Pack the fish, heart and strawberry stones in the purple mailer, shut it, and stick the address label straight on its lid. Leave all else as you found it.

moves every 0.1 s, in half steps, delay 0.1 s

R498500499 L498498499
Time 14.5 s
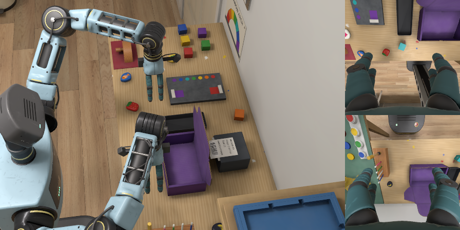C554 R488801419500600500485500599112t519434631i519566631m481566631r481434631e465759348 L487806508500600500515500401112t519566631i519434631m481434631r481566631e413754525

R498494499 L498494499
R498482499e502484501 L498482499e503482499
R497464498e500466500 L497464498e503464499
R498448496e500452500 L497446498e503450499
R498438496e499448502 L497436498e502446497
R499438497e501448503 L499438497e505446496
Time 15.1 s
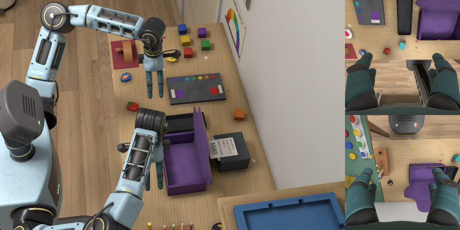C554 R488795419500600500485500599112t519434631i519566631m481566631r481434631e465754348 L487801508500600500515500401112t519566631i519434631m481434631r481566631e413749525

R498444499e501448503 L499444497e504448498
R498448499e502450501 L499448497e503450499
R497452498e502450501 L497450498e503450499
R497456498e503452499 L497456498e502452501
R497468498e504460498 L497468498e503458502
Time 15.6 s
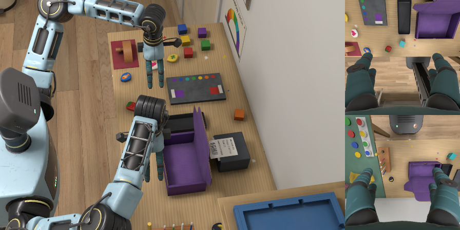C554 R489782419500600500485500599112t519434631i519566631m481566631r481434631e465742348 L488788508500600500515500401112t519566631i519434631m481434631r481566631e413737525

Re503478499
hold
hold
hold
hold
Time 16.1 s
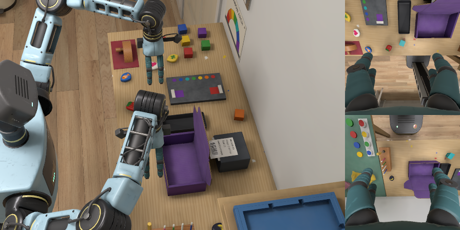C554 R489779419500600500485500599112t519434631i519566631m481566631r481434631e465737348 L487784508499600500515500401112t519566631i519434631m481434631r481566631e413732525

hold
B497506501
B491519502
B484533503
B479543503
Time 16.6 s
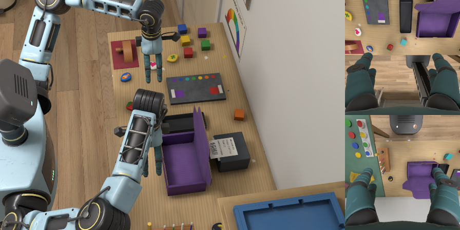C554 R486779423499600501485499599112t519434631i519566631m481566631r481434631e463737351 L485784511499600501515501401112t519566631i519434631m481434631r481566631e410732528

B477546504
B479543504
B484534503
B491519502
hold
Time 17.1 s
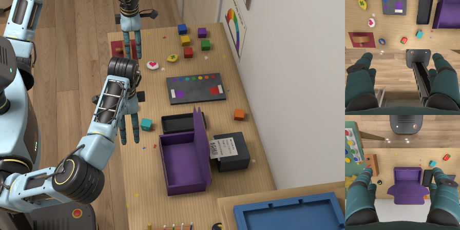C554 R470778447500600499483501599112t519434631i519566631m481566631r481434631e450737373 L468784535500600499516499401112t519566631i519434631m481434631r481566631e395732549

hold
hold
hold
hold
hold
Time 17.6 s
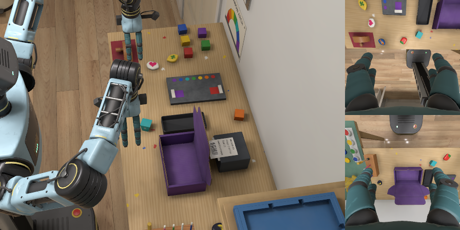C554 R471778446500600500483500599112t519434631i519566631m481566631r481434631e449737374 L469784534500600500517500401112t519566631i519434631m481434631r481566631e394732550

hold
R502500494
hold
hold
hold
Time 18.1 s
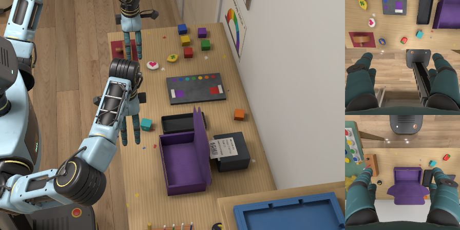C554 R471779446500600500483500599112t519434631i519566631m481566631r481434631e449737374 L469784534500600500517500401112t519566631i519434631m481434631r481566631e394732550

R503516502500512500500t500504500i500496500m500496500r500504500 L497506505488486492500t500495500i500505500m500505500r500495500
R513534506500524500500t500512500i500488500m500488500r500512500 L498514511474470486500t500488500i500512500m500512500r500488500
R523558512500540500500t500512500 L496528521454448475500t500488500i500512500m500512500r500488500
R531574518500550500500t500511500i500489500m500489500r500511500 L497540531438434470500t500489500i500511500m500511500r500489500
R536586521500558500500t500511500i500490500m500490500r500510500e517520522 L496546536428424468500t500489500i500511500m500511500r500489500
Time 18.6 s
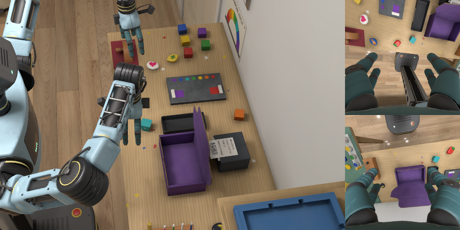C554 R474786447499600500500500600093t519446631i519555632m481555632r481445632e450739375 L469788536512598482536479409093t519554631i519445631m481445631r481555631e388737556

R538588522501560498500t500510500i500489500m500489500r500511500e518520528 L498546537426424472500t500489500i500511500m500511500r500489500
R536580518501556498500t500502500i500497500m500497500r500503500e516518527 L499542528430430476500t500489500i500511500m500511500r500489500
R534572514501550498500t500505500i500491500m500491500r500509500e510512518 L502538515436440481500t500490500i500511500m500511500r500489500e465740530
R532570513501548498500t500501500i500500499m500500499r500500499e516522527 L505536508437442484500t500496500i500504500m500504500r500496500e484748495
R535576515501552498500t500505500i500494500m500494500r500506500e518530531 L503540518431436485500t500496500i500504500m500504500r500496500
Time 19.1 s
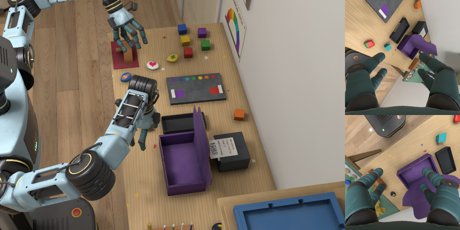C554 R483804452499600500542501591072t519456632i519544632m481544632r481456632e454743381 L470796543549572451564432463062t519538631i519460631m481460631r481540631e371776571

R537582516501558498500t500500499i500500499m500500499r500500499e520536536 L499544528423428487500t500499500
R538586519501562498500t500504500i500494500m500494500r500506500e517536540 L497546531418424488500t500495499i500507499m500507499r500493499
R536588518501562498500t500499500i500501500m500501500r500499500e517538544 L496548528418422488500t500500499i500500499m500500499r500500499
R535588520501562498500i500501500m500501500r500499500 L497546527419420489500t500496499i500506499m500506499r500494499
R534590517501562498500 L498546522423418491500t500501500i500500501m500500501r500500501
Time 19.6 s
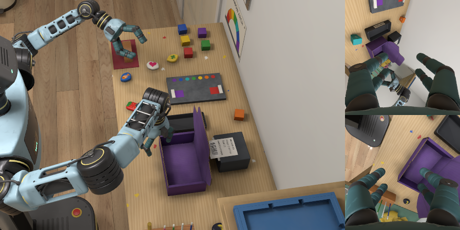C554 R492825457499600499581501559068t519458631i519542631m481542631r481458631e459752391 L472807550586532460550431552055t519535630i519464631m481464631r481536631e359823552

R533590516501564498500 L498546522423418494500i500500501m500500501r500500501
R527590513501560498500 L495548523425416499500i500499500m500499500r500501500e465560399
R520592510501550498500 L493552526425418507500e497564394
R510594506502536497500 L490558531424422518500e533566396
R501596503 L484568537424430537500e561552430
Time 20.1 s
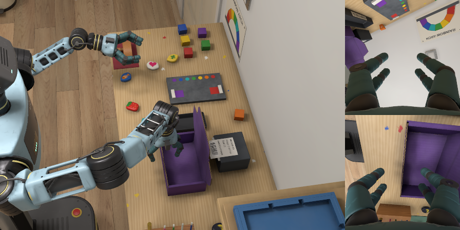C554 R498844460499600500597501522069t519457631i519543631m481543631r481457631e461762398 L471817556598522501505473596055t519535631i519465631m481465631r481535631e351835534

R489588498501508498500e507554507 L476574542424438556500e576530482
R471568493 L467578541429448574500
R456542491 L461576539435456584500
R447518490 L460572534439458589500e577456611
R445504489 L460570529442456591500e558420639
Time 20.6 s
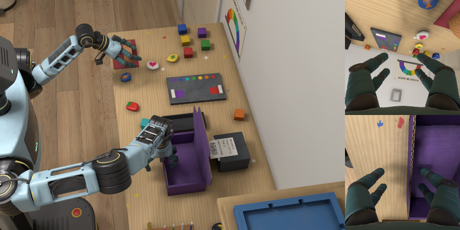C554 R493860460500600500599500516069t519457631i519543631m481543631r481457631e463770399 L465835565570569515463517591055t519535631i519465631m481465631r481535631e366841530

R445500489 L463568524450450594500e547390649
R447498490 L467566522459448590500e551380628
R448500488 L476554515473452575500e557398589
R448498488 L482540510486464555500e553430551
R450498489 L489520502494480532500e534462524
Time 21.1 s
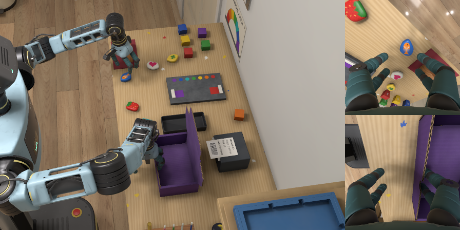C554 R481861458500600500599500516070t519457631i519543631m481543631r481457631e462766395 L458851569510600501424507564055t519535631i519465631m481465631r481535631e379820557

R457492489
R475472494
R496448495 L498498499
R513420491
R521406478e489458465
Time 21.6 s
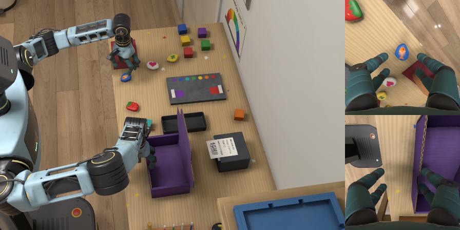C554 R476855457500600500599500516070t519457631i519543631m481543631r481457631e462761393 L457853570500600500420500560055t519535631i519465631m481465631r481535631e383816560

R529406454e486454448
R535412430
R539422413
R541428405
R542434401e475482420
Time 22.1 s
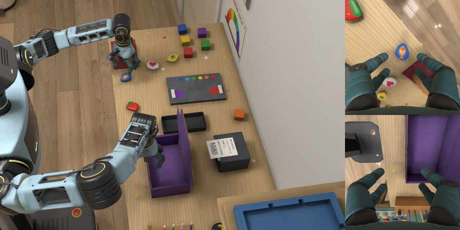C554 R483835444500600501599500517070t519457631i519543631m481543631r481457631e458751379 L457853570500600500420500560055t519535631i519465631m481465631r481535631e383816560

R543436399e472484425
R541438398e470488428
R541440398e469492433
R542442397
R541442398
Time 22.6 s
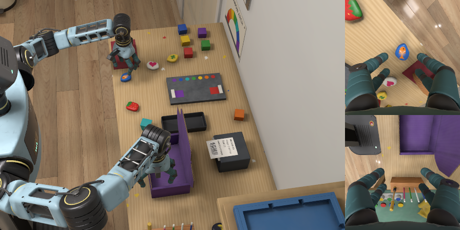C554 R493821422500600501599500517070t519457631i519543631m481543631r481457631e452748361 L457853570500600500420500560055t519535631i519465631m481465631r481535631e383816560

R541442403e477516447
R536444409e482516458
R530454427
R520466446
R509482470
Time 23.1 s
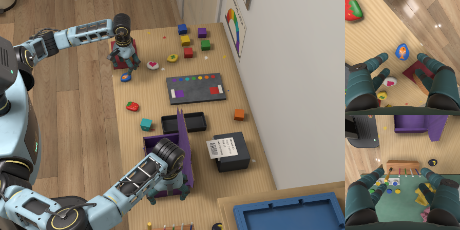C554 R501808402500600501599500517070t519457631i519543631m481543631r481457631e445750349 L457853570500600500420500560055t519535631i519465631m481465631r481535631e383816560

hold
hold
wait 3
L497498498
L495496497
hold
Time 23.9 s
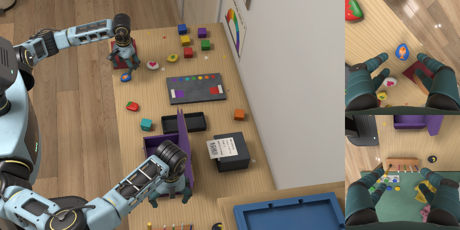C554 R502807400500600500599500516070t519457631i519543631m481543631r481457631e445750348 L457853570500600500420500560055t519535631i519465631m481465631r481535631e383816560

hold
R498500496
hold
L498500499500498500500
R498498499 L498514499500494500500e499498502
L497534498500490500500e493496503
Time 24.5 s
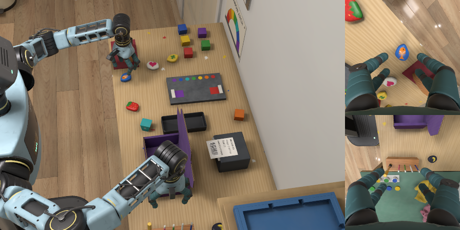C554 R502807400500600500599500516070t519457631i519543631m481543631r481457631e445750348 L456853569500600500420500560055t519535631i519465631m481465631r481535631e382816560

L497550498500490500500e490500501
L497554498500492500500
L497548498
L497536498
L498522499
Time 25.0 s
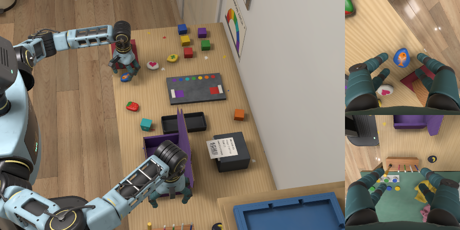C554 R502807400500600500599500516070t519457631i519543631m481543631r481457631e445750348 L456863569500600500416500555055t519535631i519465631m481465631r481535631e381816560

hold
hold
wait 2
L498500499
L498504499
L498508499
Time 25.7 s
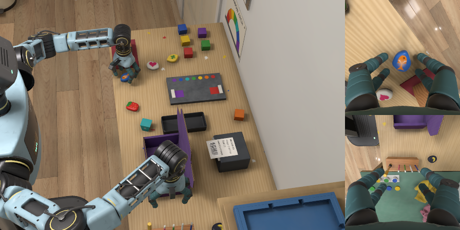C554 R502807400500600500599500516070t519457631i519543631m481543631r481457631e445750348 L456866569500600500416500555055t519535631i519465631m481465631r481535631e380817560

L498508499
L498508499
L498508499
L497508498
L497508498
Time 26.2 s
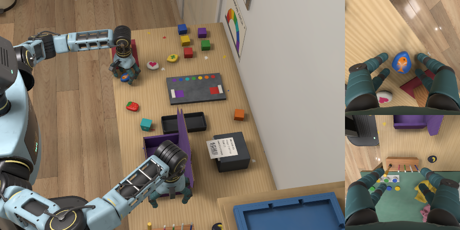C554 R502807400500600500599500516070t519457631i519543631m481543631r481457631e445750348 L456868569500600500416500555055t519535631i519465631m481465631r481535631e380818559

L498508499
L498510499
L498510499
L498498499
hold
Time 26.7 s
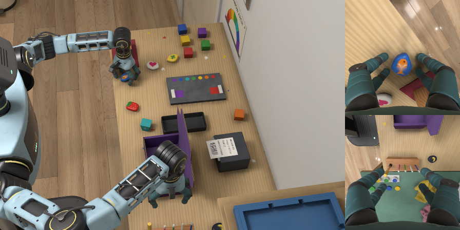C554 R502807400500600500599500516070t519457631i519543631m481543631r481457631e445750348 L456869569500600500416500555055t519535631i519465631m481465631r481536631e380818559

Lt500500501i500499501m500499501r500500501
hold
hold
hold
L500500500t500495500i500505500m500505500r500495500
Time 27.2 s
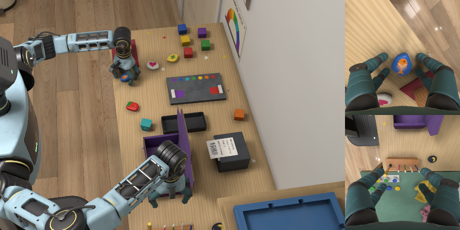C554 R502807400500600500599500516070t519457631i519543631m481543631r481457631e445750348 L456869569500600500416500555056t519536632i519464632m481464631r481535631e380818559

L499502502
Lt500495500i500505500
Lt500494500i500505500m500505500r500495500
Li500505500m500505500r500494500
Lt500494500i500506500m500506500
Lt500494500i500506500m500506500r500494500
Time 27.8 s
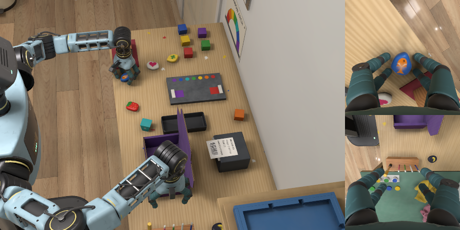C554 R502807400500600500599500516070t519457631i519543631m481543631r481457631e445750348 L456869570500600500416500555043t519529632i519470632m481469632r481530632e381818559

L498504499t500494499i500506499m500506499r500494499
Lt500494499i500506499m500506499r500494499
Lt500494500i500506500m500506500r500494500
Li500505500
Lt500501500i500505500m500500501r500495500
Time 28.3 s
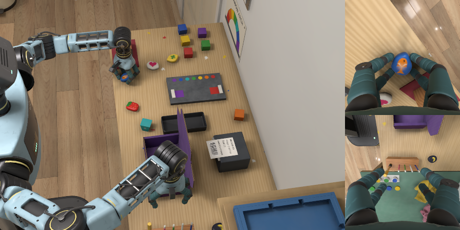C554 R502807400500600500599500516070t519457631i519543631m481543631r481457631e445750348 L456869569500600500416500555028t519520631i519477631m481476631r481523631e381818559

Lt500498499i500503499m500503499r500497499
Lt500494498i500507497m500509497r500492497
Lt500491497i500511496m500513496r500488496
L498500499t500491497i500513496m500514496r500487496
L498478499
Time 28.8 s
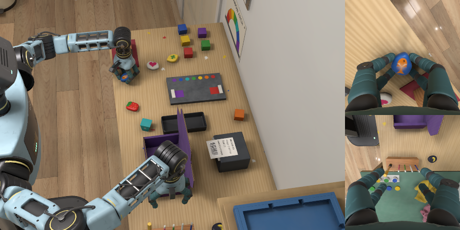C554 R502807400500600500599500516070t519457631i519543631m481543631r481457631e445750348 L456869569500600500416500555023t519519631i519479631m481478631r481521631e380818559

L497450498
L499414497
L502394489500502500500
L514402459500508500500e525468516
L528424426500516500500e537470512
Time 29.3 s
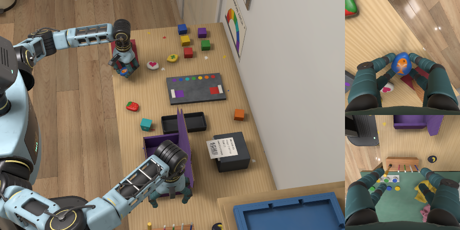C554 R502807400500600500599500516070t519457631i519543631m481543631r481457631e445750348 L457857569500600500416500555023t519518630i519480631m481478631r481521631e381814561

L538448399500524500500e550480503
L544464386500526500500e563488495
L545472381500526500500e570492487
L545476377498526499500e574494481
L544478379498526499500e577492476
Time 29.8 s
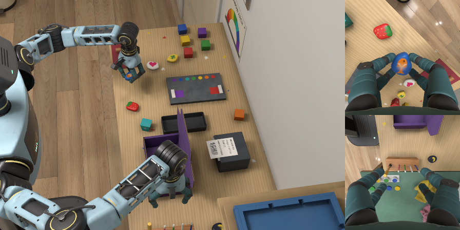C554 R502807400500600500599500516070t519457631i519543631m481543631r481457631e445750348 L465845548500600501426499567023t519518630i519480631m481478631r481521631e392810562

L545482377498526499500e580490471
L547484378498526499500e586490462
L547486378498526499500e586488455
L547488378498526499500e585488448
L547492378498526499500e583492437
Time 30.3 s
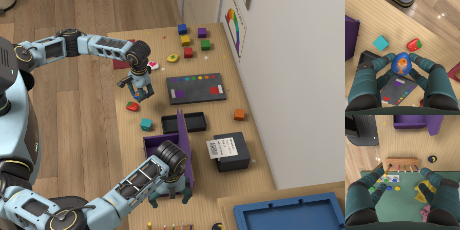C554 R502807400500600500599500516070t519457631i519543631m481543631r481457631e445750348 L475842521500600501441499581023t519518630i519480631m481478631r481521631e410808555

L547494378498524499500
L545496377498524499500
L545498377498526499500
L544500379499526497500
L544502379499526497500
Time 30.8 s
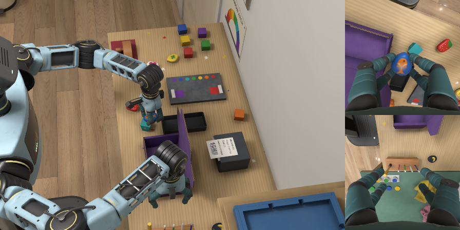C554 R502807400500600500599500516070t519457631i519543631m481543631r481457631e445750348 L486841494499600500458499591023t519518630i519480631m481478631r481521631e428807538

L546506380499526497500
L544508383498526499500
L541512391499526497500
L529520417499520497500
L517526447499512497500
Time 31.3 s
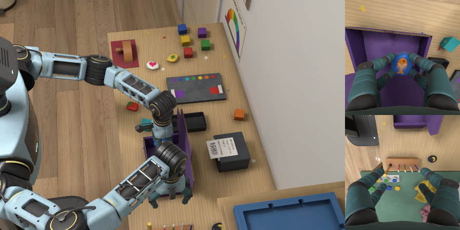C554 R502807400500600500599500516070t519457631i519543631m481543631r481457631e445750348 L497842468499600500476499597023t519518630i519480631m481478631r481521631e439802516

L508520477
hold
L500502500
hold
hold
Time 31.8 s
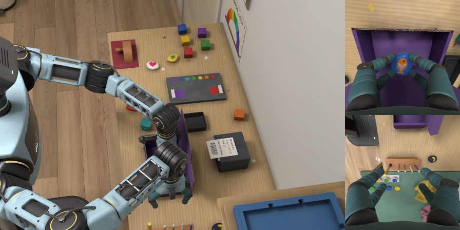C554 R502807400500600500599500516070t519457631i519543631m481543631r481457631e445750348 L499846461500600500482500598023t519518630i519480631m481478631r481521631e441801509

hold
hold
L495498504
L497498505
hold
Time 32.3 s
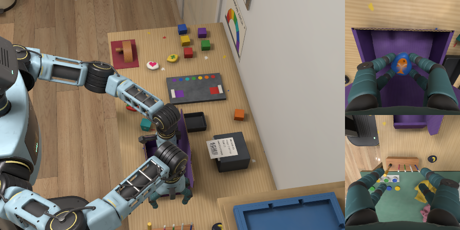C554 R502807400500600500599500516070t519457631i519543631m481543631r481457631e445750348 L499846461500600500482500598023t519518630i519480631m481478631r481521631e441801509

hold
hold
L497518505
L497542508500498500500
L499568509
L498580506
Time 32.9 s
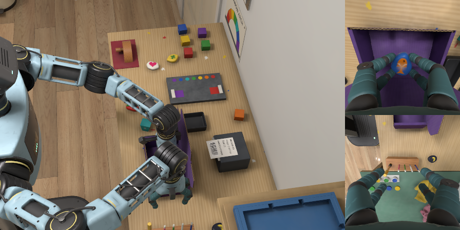C554 R502807400500600500599500516070t519457631i519543631m481543631r481457631e445750348 L499849461500600500481500598023t519518630i519480631m481478631r481521631e440803510

L499578502
L497568501
L497550501
L496536502
L498520503
